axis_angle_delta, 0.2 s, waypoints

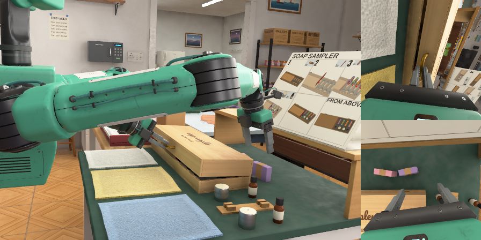R 745 -139 137, 29 4 -96, 14 -99 0, 88. L 515 115 87, 86 -1 -52, 52 0 86, 9. Base. Camera 154 -957 379, 36 92 -17, 93 -36 5

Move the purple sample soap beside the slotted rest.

right position: 2.0 2.6 -1.4; rotation: 0.15 -0.40 0.90 1.5
left position: 0.1 -0.1 0.0; rotation: 0.60 0.06 -0.80 0.3; gripper: 0.6
base: 0.0 0.0 0.0
